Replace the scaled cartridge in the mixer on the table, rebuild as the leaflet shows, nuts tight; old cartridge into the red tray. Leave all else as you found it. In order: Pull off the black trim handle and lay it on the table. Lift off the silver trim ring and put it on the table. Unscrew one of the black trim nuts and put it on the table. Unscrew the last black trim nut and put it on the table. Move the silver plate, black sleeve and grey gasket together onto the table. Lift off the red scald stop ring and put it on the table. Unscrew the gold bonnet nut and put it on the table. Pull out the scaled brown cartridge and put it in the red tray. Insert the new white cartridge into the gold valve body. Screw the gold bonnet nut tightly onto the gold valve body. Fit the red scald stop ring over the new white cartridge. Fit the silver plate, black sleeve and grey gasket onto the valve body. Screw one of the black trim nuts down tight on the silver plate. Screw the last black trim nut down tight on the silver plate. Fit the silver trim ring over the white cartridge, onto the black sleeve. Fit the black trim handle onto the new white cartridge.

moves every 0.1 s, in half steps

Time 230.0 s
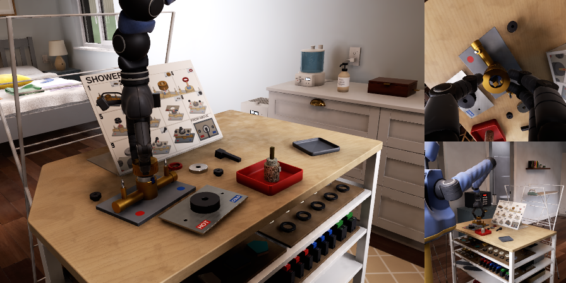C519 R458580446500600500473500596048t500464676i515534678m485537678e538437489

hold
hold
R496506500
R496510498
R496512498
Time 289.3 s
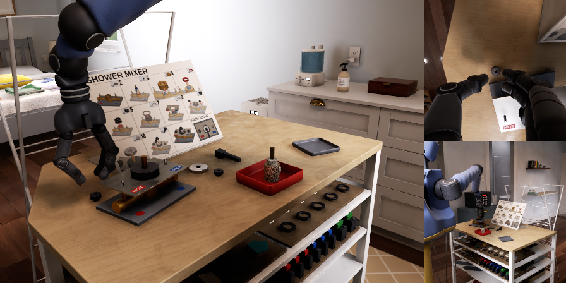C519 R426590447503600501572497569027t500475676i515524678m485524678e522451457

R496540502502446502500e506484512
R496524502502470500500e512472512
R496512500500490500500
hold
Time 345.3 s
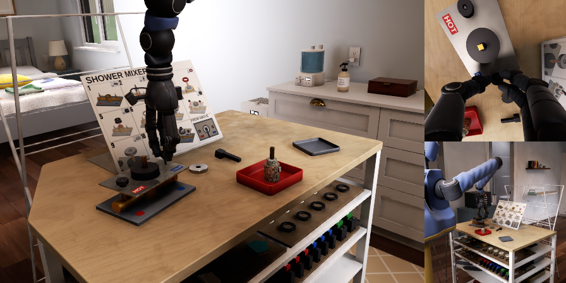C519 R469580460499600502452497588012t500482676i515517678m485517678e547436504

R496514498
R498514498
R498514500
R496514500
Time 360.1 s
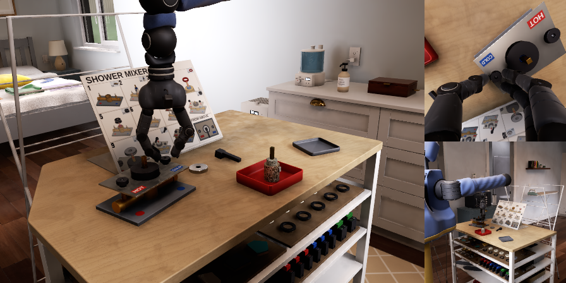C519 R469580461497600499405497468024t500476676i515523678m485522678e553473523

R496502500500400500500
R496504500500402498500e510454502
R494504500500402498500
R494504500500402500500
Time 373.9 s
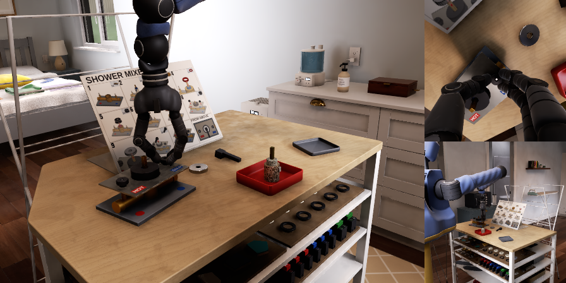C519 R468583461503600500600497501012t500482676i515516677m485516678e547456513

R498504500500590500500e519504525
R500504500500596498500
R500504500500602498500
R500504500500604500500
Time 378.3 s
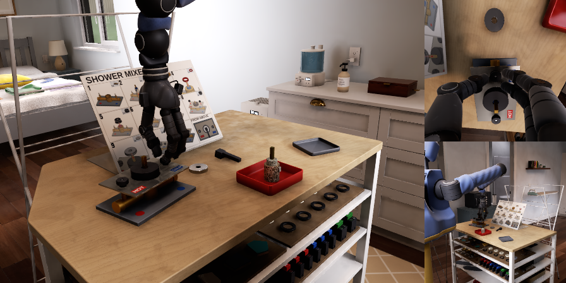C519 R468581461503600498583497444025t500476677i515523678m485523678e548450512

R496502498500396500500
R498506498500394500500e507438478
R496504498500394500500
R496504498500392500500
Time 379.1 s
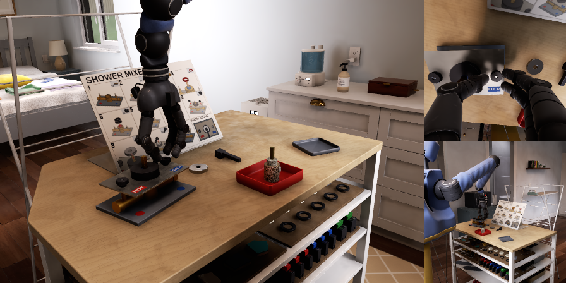C519 R468580460501600502556497583025t500476677i515523678m485523678e545432497

R498504498500392500500e511432462
R498504500500392500500
R498504500500392498500
R498512500500412498500e514460486
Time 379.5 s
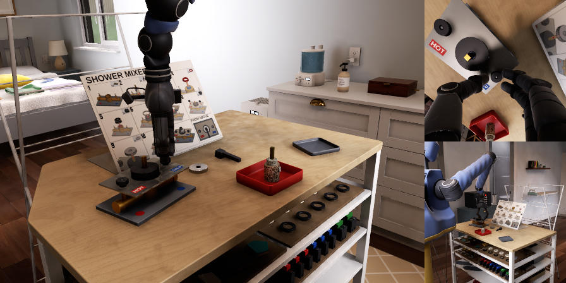C519 R469581460500600503480497598025t500476677i515523678m485523678e543424488

R496522500500438500500e515492521
R496522502500468500500e517500533
R496512502e517486519
R496504498500498500500e518476507
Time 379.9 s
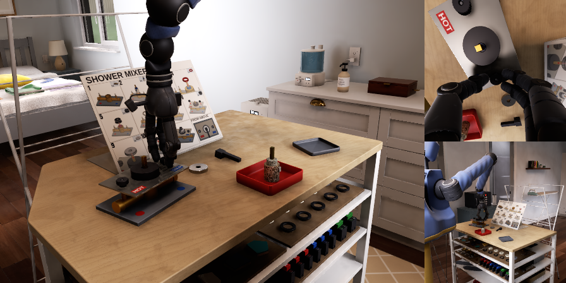C519 R469583461499600502452497588025t500476677i515523678m485523678e543427491

Re518472505
hold
hold
R496506502t500502500i500498500m500498500
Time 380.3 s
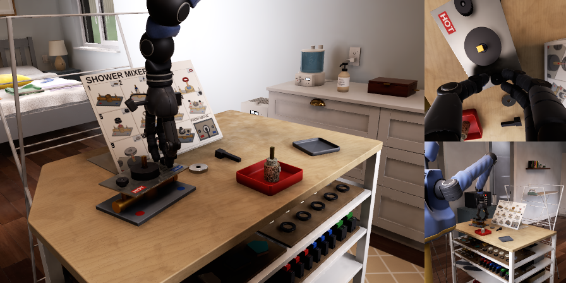C519 R469583460499600502452497588025t500476677i515523678m485523678e543427491

R496506502t500505500i500495500m500495500
Rt500505500e519482517
Rt500505500i500495500m500495500
Rt500502500i500495500m500499500
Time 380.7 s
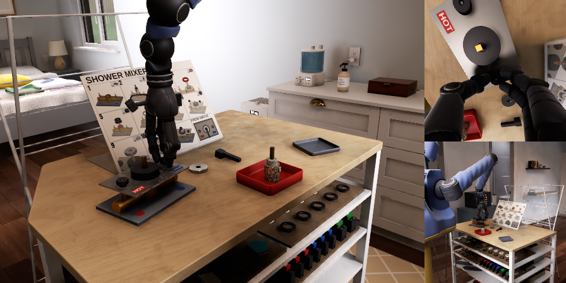C519 R469583460499600502452497588017t500479677i515519678m485519678e544428493

Rt500500499i500495500m500501500
Rt500503499i500499500m500498500
Rt500511496i500494497m500492497
Rt500516494i500490496m500488496
Ri500490496
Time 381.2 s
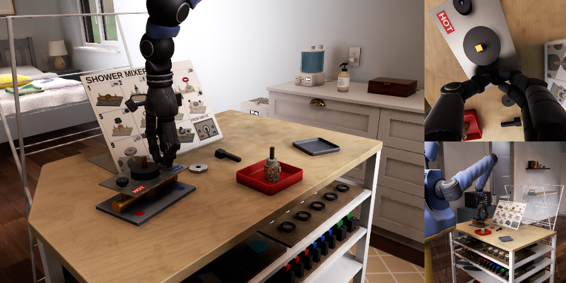C519 R469584460499600502452497588013t500481676i515517678m485517678e544428493

R496504500500502500500i500490496
R494504500500530500500t500514494m500490496e522516549
R494504500500570500500t500515494i500489495m500489496e526544573
R494504504500596500500t500515494i500488495m500487495
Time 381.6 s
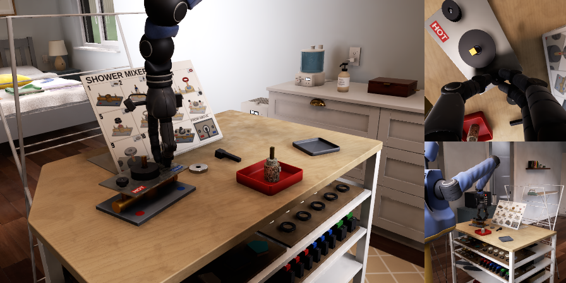C519 R469584460499600502474497597012t500482676i515516678m485517678e545436500

R494504502500602500500t500517493i500487495m500486495
R494504500500602500500t500519492i500487495
R496504500500602500500
R496504502500602498500
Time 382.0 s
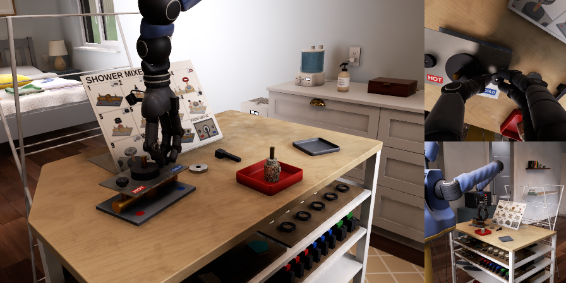C519 R468584460501600502546498589011t500482676i515516678m485516677e546445507

R496504502500602498500e515518529
R496504502500602500500
R498504502500604500500
R498504502500598500500e519516531
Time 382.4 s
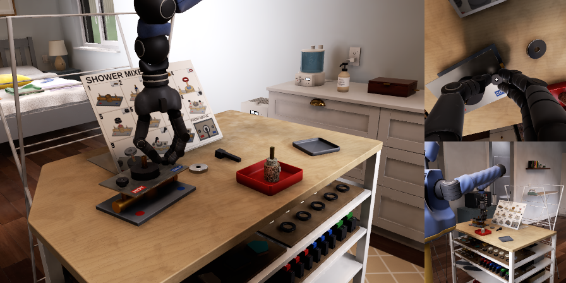C519 R468584461502600500595498533011t500482676i515515678m485516678e547454512

R498504502500592498500e517502523
R498504500500592498500e517496521
R498504500500596500500
R500504500500600500500
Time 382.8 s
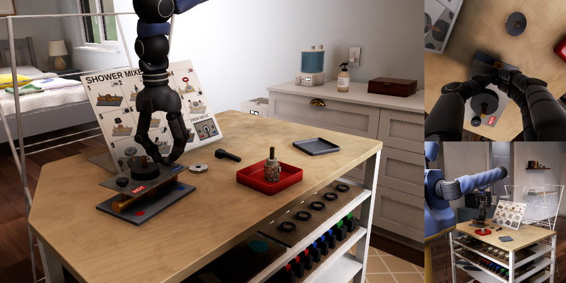C519 R468584461502600499593498465011t500482676i515515677m485516678e548459515

R500504500500602498500e523518531
R498504500500596498500e519496521
R498504498500582500500e518476515
R498504498500568500500
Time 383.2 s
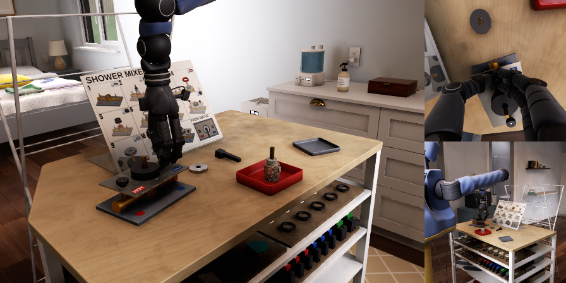C519 R468584462501600498551498414011t500482676i515515677m485516678e550462518

R498504498500564498500
R498504498500564498500e519496521
R498504498500564500500e517486517
R498504498500564500500
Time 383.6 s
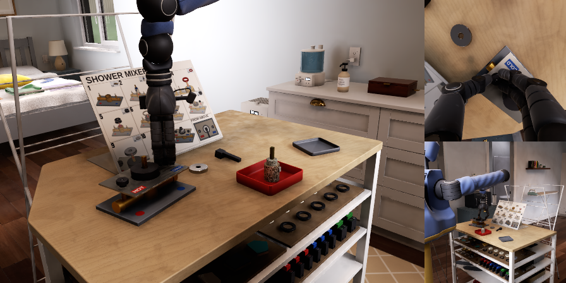C519 R469584462500600498506498400011t500482676i515515677m485517678e551464519

R496504498500564500500e518480515
R496504498498566500500e516468511
R496504498500566500500
R496504498500556500500
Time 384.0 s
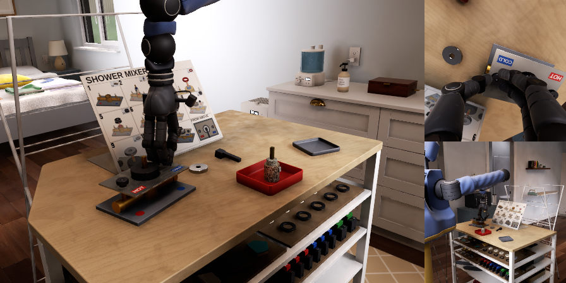C519 R469584462499600498460498408011t500482676i515515677m485517678e551464520

R496504498500540500500m500485494e516490515
R494504498498528500500
R494504498500522500500
R494504500500522498500
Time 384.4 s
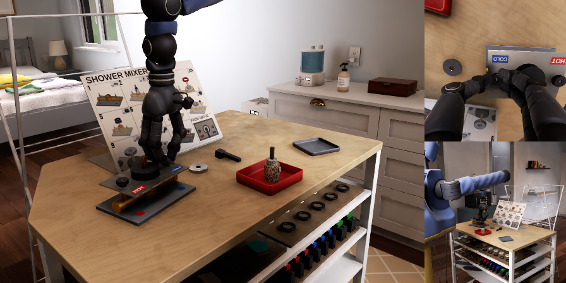C519 R469584462498600498440497420011t500482676i515514677m485517678e552465521

R494504498500522498500e512478508
R494504498500522500500e514468508
R494504500500522500500e514462506
R494504500500522500500
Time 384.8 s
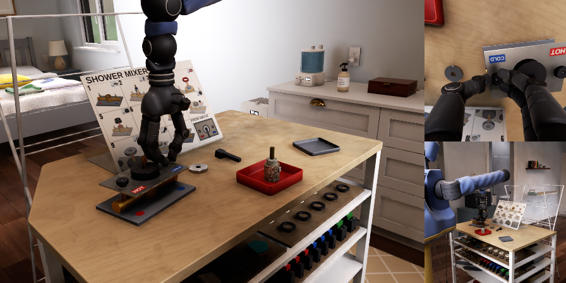C519 R469584461498600498428498431011t500482676i515514677m485517678e551463520

R494504500500522500500
R494504500500522500500
R494504500500522500500
R496504500500500500500
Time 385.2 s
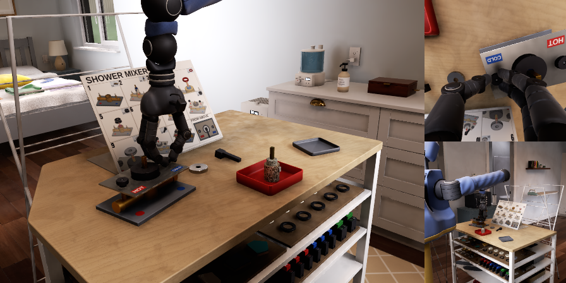C519 R469584461498600499418498442011t500482676i515514677m485517678e551464520

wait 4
Rt500516493i500490496
Rt500507497i500495498m500493497
Rt500499500i500501500m500501500
R496502500t500498500i500502500m500502500
R496490500t500497500i500503500m500503500
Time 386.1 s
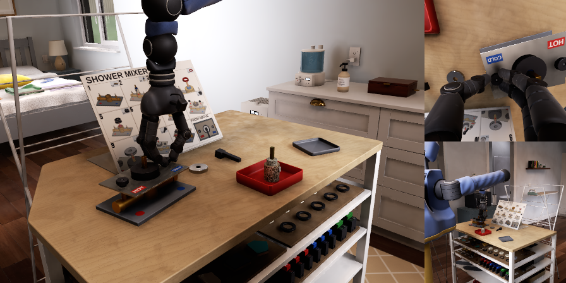C519 R469584461498600499421497439015t500480677i515516678m485519678e552464520

R496476500500498500500t500497500i500503500m500503500
R496460496500492498500
R494452490500484498500i500503500e512444498
R487454476502478498500i500503500e503436484
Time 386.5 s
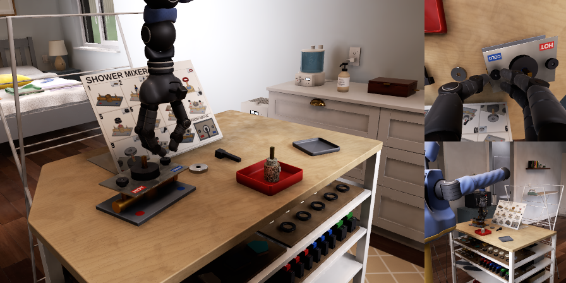C519 R469575461498600499424498435020t500477677i515519678m485521678e552459520

R481462463502476498500e493428468
R476474453502476496500e486424453
R474484449502476496500t500499500i500501500e483440455
R479494457500480498500e487462468
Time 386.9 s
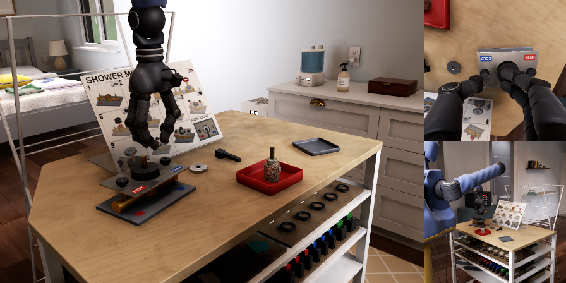C519 R465568452500600500437500422022t500477677i515521678m485522678e546448509

R485502469500486498500
R490504486
R494504496500498500500
hold
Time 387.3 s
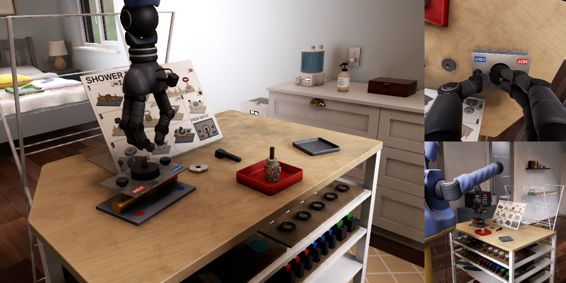C519 R464568448501600500442500418023t500476677i515522678m485522678e544447506

R496504498
hold
hold
hold
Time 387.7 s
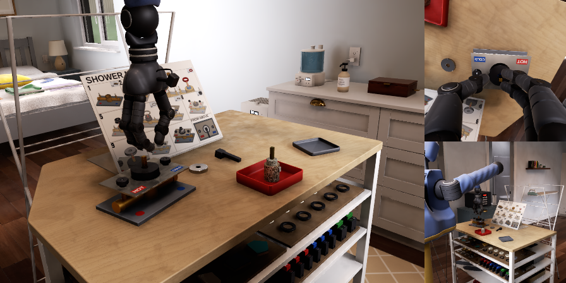C519 R464568448500600500442500418023t500476677i515522678m485522678e544447506

R496504498
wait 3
Rt500497501i500504501m500504501
Rt500480506i500520506m500520505
Rt500458506i500544506m500543505
Rt500441500i500554501m500559500
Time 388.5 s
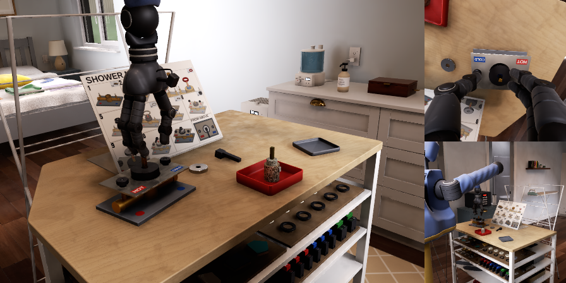C519 R464568448500600500442500418078t500449683i515549684m485549684e544447506

Rt500453496i500550495
Ri500532494m500531494
Rt500486496m500514496
Rt500493497
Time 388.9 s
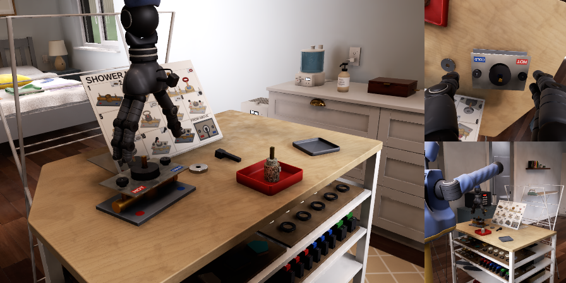C519 R464568448500600500442500418152t500410678i515590679m485589679e544447506

Ri500501499
R500504506t500508499i500492499m500492499
R507504518t500512500i500488500m500488500
R519504539t500512500i500489500
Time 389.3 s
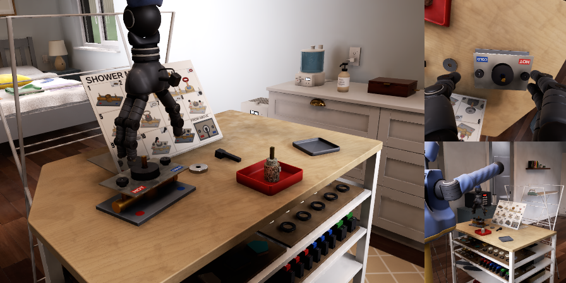C519 R465568450500600500442500418141t500417677i515581679m485580679e545447507

R532504559498500500500t500510500i500489500m500489500
R540504573t500507500i500489500m500489500e568474570
R545506580t500506500i500490500m500489500e576470573
R545514580500500500500t500506500i500490500m500490500
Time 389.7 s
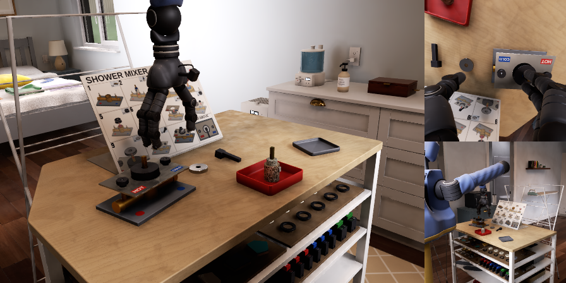C519 R475569466499600499442499418119t500427677i515569679m485568679e556446519

R543528577t500506500i500489500m500489500
R540540573498500500500t500507500i500490500m500489500
R538548571t500508500i500489500m500489500e570502562
R532546561t500508500i500489500m500489500
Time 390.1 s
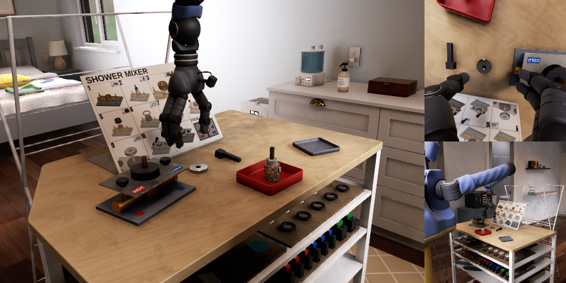C519 R483575480499600498443498418101t500434677i515558679m485557678e567450531

R524542547500500500500t500509500i500489500m500489499
R515538531t500509500i500489495m500489494
R507536516t500509500i500488489m500488488
R500526506t500509499i500488483m500488483
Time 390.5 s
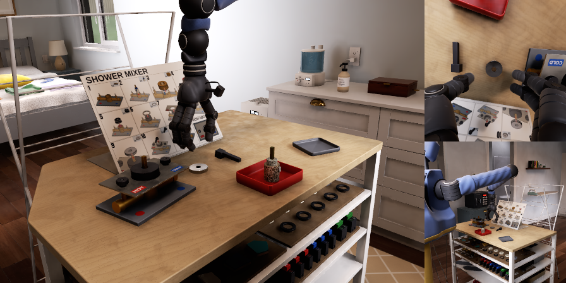C519 R487584487499600498443497418072t500445677i515541671m485540670e571454536

Rt500509498i500496493m500496493
Rt500511491i500497493m500497493
Rt500512486i500498496m500499497
Rt500511487i500500499m500500499
